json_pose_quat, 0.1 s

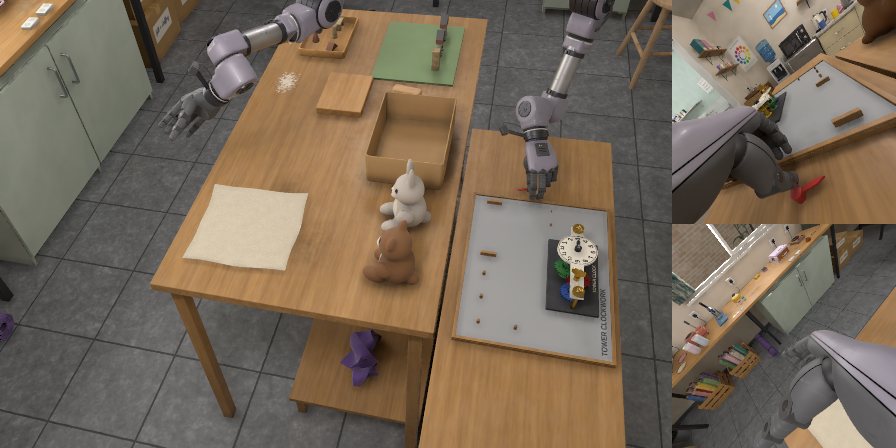R 774 -276 354, 87 -8 -49, -31 -86 -40, 96, tips 15 -12 123, 26 105 124, 5 106 125, -16 106 122, -40 102 103. L 98 338 27, 20 21 -96, -67 -69 -29, 25, tips 15 -27 125, 22 -67 125, 5 -67 125, -11 -40 66, -27 -37 60. Base. Camera 1312 867 1305, -45 -50 -74, -69 72 -6
{"right": {"position": [0.774, -0.276, 0.354], "rotation": [0.097, -0.828, 0.245, -0.495], "gripper": 0.096, "thumb": [0.015, -0.012, 0.123], "index": [0.026, 0.105, 0.124], "middle": [0.005, 0.106, 0.125], "ring": [-0.016, 0.106, 0.122], "little": [-0.040, 0.102, 0.103]}, "left": {"position": [0.098, 0.338, 0.027], "rotation": [0.137, -0.917, 0.372, -0.054], "gripper": 0.025, "thumb": [0.015, -0.027, 0.125], "index": [0.022, -0.067, 0.125], "middle": [0.005, -0.067, 0.125], "ring": [-0.011, -0.040, 0.066], "little": [-0.027, -0.037, 0.060]}, "base": [0.000, 0.000, 0.000]}

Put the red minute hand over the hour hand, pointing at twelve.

{"left": {"position": [0.098, 0.338, 0.031], "thumb": [0.015, -0.027, 0.124], "index": [0.023, -0.066, 0.125], "ring": [-0.012, -0.040, 0.066]}}
